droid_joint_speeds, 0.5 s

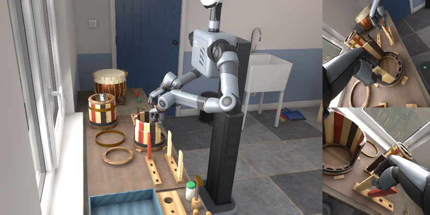R joints -31 33 -35 129 -19 -57 48, 342 -185 180, -1 0 -100, 100 -2 -1, 5, tips 17 37 123, 25 59 124, 6 59 124, -13 42 57. L joints 7 50 -47 123 49 -51 -19, 393 84 187, 0 -1 -100, -32 95 -1, 20, tips 16 -28 123, 25 -65 125, 6 -65 124, -13 -41 59. Torso joints 837. Base. Camera 794 1618 980, -24 -89 -40, -97 25 3

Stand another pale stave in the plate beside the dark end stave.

[0.00, 0.01, 0.01, 0.08, 0.02, -0.06, -0.02, 1.00, 0.002, 0.001, 0.000, 0.000, 0.000, 0.000, 0.000, 0.000, 0.000, 0.000, 0.004, -0.001, 0.00, 0.00, 0.00, 0.00, 0.00, 0.00, 0.00, 0.73, 0.002, -0.004, 0.000, 0.000, 0.000, 0.000, 0.000, 0.003, 0.000, 0.000, 0.001, 0.009, 0.000, 0.000, 0.000, 0.000]
